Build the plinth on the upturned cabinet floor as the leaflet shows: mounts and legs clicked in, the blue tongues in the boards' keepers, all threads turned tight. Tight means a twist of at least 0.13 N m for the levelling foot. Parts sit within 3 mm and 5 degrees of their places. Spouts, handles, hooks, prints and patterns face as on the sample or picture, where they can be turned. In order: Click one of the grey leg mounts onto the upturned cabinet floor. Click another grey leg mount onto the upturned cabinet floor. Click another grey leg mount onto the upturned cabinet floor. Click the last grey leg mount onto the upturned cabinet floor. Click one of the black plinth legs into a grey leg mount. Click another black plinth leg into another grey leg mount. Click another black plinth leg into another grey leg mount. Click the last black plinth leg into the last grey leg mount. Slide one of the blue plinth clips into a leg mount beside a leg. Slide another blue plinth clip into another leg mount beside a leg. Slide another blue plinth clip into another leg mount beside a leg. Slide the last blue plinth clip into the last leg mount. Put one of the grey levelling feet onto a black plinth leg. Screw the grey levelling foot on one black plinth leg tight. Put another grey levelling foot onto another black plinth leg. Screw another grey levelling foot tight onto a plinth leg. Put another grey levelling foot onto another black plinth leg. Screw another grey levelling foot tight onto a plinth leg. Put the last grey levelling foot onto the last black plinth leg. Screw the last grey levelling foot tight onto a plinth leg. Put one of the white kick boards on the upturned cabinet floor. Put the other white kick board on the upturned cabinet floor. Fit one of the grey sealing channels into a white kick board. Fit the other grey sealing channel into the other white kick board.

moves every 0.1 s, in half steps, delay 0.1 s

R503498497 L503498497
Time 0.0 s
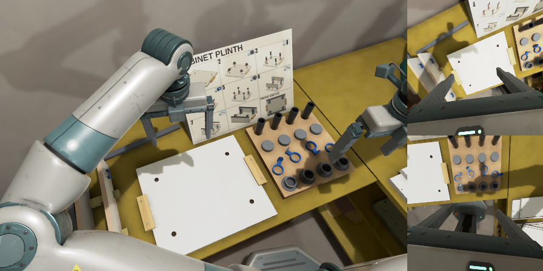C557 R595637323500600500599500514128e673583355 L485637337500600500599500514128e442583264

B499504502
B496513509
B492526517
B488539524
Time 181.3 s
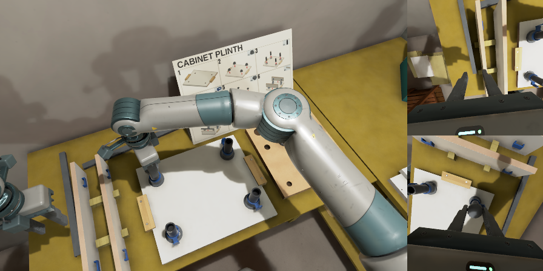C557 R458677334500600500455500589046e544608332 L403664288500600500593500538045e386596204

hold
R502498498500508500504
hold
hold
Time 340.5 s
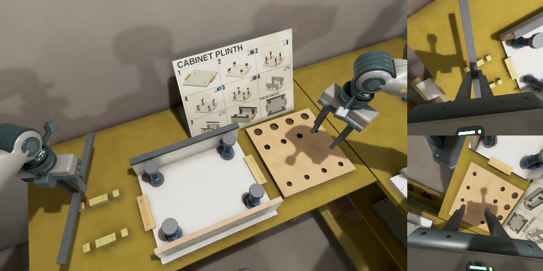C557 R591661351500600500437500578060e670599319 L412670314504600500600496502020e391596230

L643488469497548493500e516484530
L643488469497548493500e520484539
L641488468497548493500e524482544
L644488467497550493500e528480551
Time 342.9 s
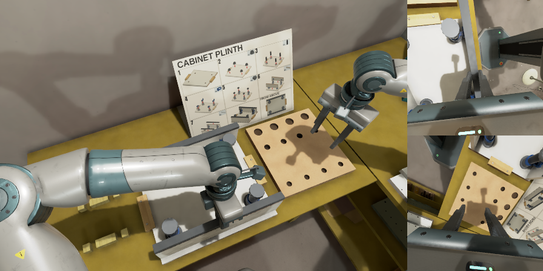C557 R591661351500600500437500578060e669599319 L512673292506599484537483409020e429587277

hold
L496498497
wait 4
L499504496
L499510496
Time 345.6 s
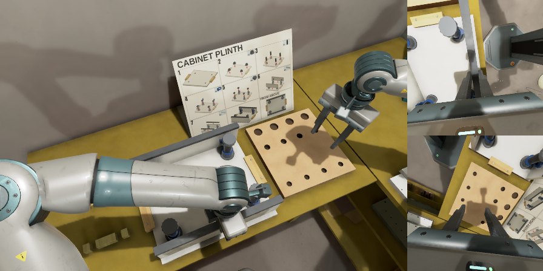C557 R591661351500600500437500578060e669599319 L511677291500600500537500407020e433581277

L498520498
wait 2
L498510498
L498502498500500500510
L498500498500500500508
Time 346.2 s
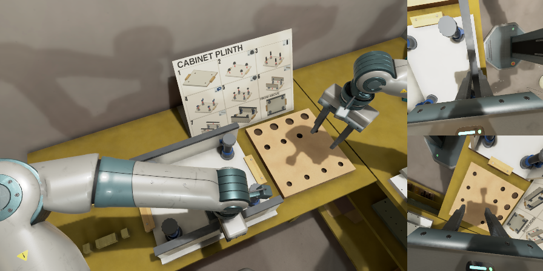C557 R591661351500600500437500578060e669599319 L511677291500600500537500407020e433581277

hold
hold
L499494496
L498488498
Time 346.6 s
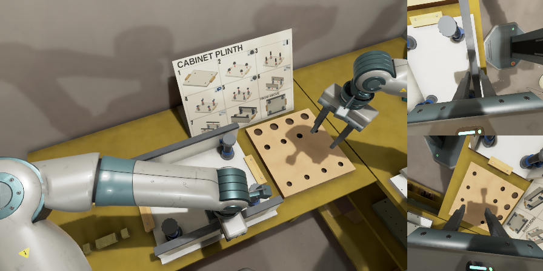C557 R591661351500600500437500578060e669599319 L511677291500600500537500407028e433581277

L498480498
L498472500
L498470498
L498478498
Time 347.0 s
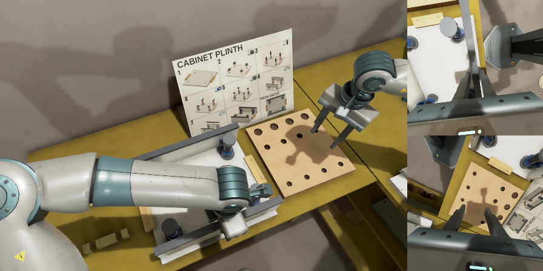C557 R591661351500600500437500578060e669599319 L511674291500600500537500407028e432579276

hold
hold
L500498498500500500480
hold
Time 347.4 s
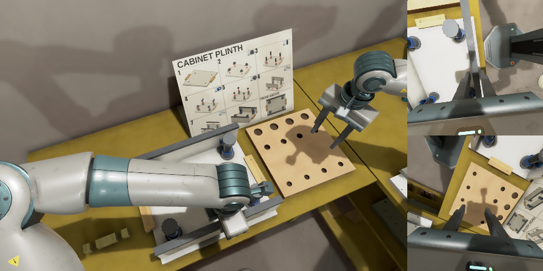C557 R591661351500600500437500578060e669599319 L511672291500600500537500407028e432579275

L501498496
L499498496
L499500496
L498508498
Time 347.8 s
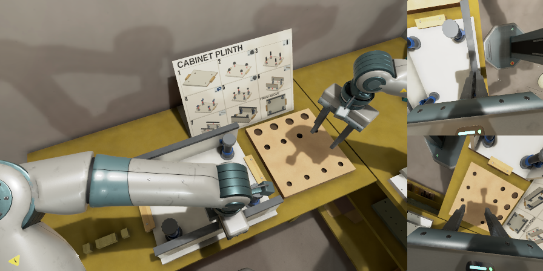C557 R591661351500600500437500578060e669599319 L511672291500600500537500407006e432579275

L498516498
L498526498
L498532498
L498532498
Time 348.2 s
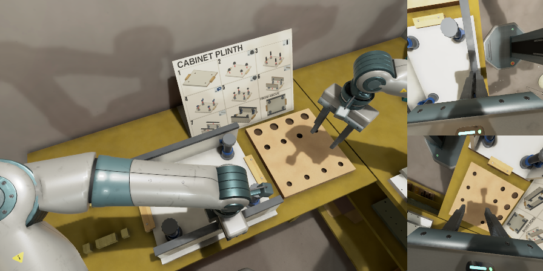C557 R591661351500600500437500578060e669599319 L511675291500600500537500407006e432580276

L498536498e505518513
L498538498
hold
hold
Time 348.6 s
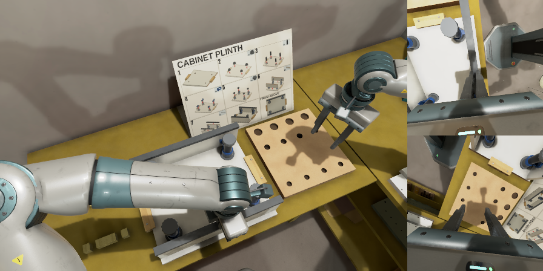C557 R591661351500600500437500578060e669599319 L511675291500600501537501407006e433580276

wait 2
L498526498
L498516498
L498508498
L498500498
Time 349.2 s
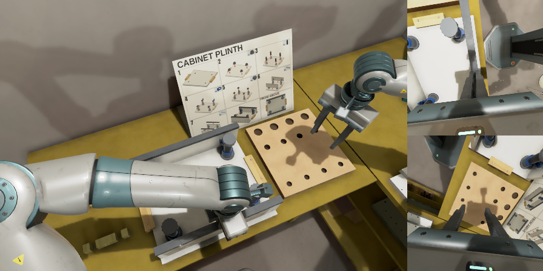C557 R591661351500600500437500578060e669599319 L511675291500600500537500407006e433580276

L498488498
L498472500
L494444509
L489422522
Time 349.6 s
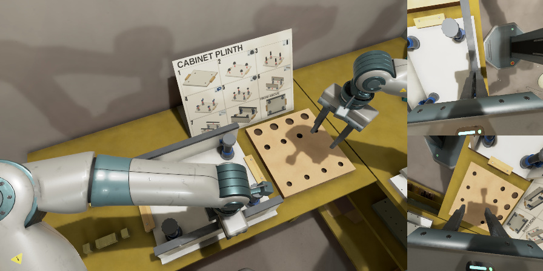C557 R591661351500600500437500578060e669599319 L511672292500600500537500407006e432579276

L477414550e485474472
L466418577500500500540e484486478
L457430599500500500540e488498489
L452442611500500500529e494510501
